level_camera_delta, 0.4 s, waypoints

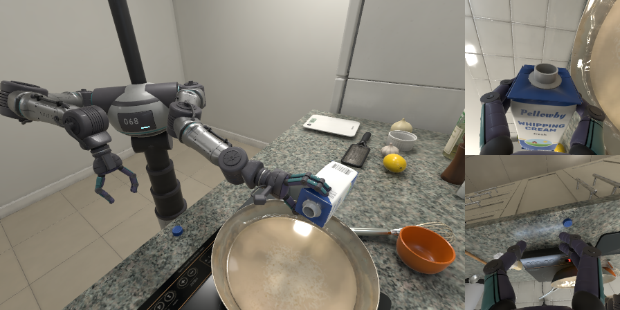R -270 331 386, 24 94 -25, 71 0 70, 39, tips 0 -25 96, 8 25 97, -8 25 97. L 133 275 278, 82 9 -57, -8 100 3, 48, tips 0 31 96, 8 -28 96, -8 -28 96. Camera 463, -3 53 85, 100 5 0

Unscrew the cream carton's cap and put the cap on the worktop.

R430458498500500500501t500499501i500501500m500501500 L498503499515502487485t500467489i500527493m500527493
